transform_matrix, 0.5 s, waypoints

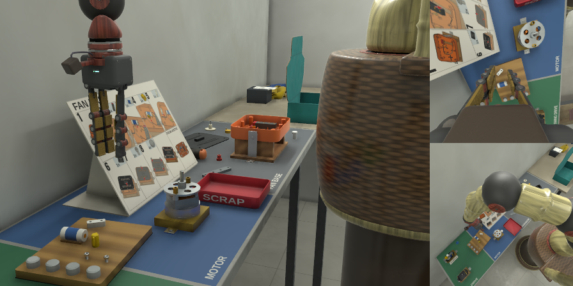R 512 380 175, 0 0 -100, -100 3 0, 30. Base. Camera -88 995 414, 49 -83 -27, -86 -51 0
matrix: -0.027 -1.000 -0.002 0.512 -1.000 0.027 -0.005 0.380 0.005 0.002 -1.000 0.175; gripper: 0.030
base: 0.000 0.000 0.000

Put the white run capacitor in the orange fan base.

matrix: 0.212 -0.977 0.001 0.516 -0.977 -0.212 0.008 0.481 -0.008 -0.003 -1.000 0.136
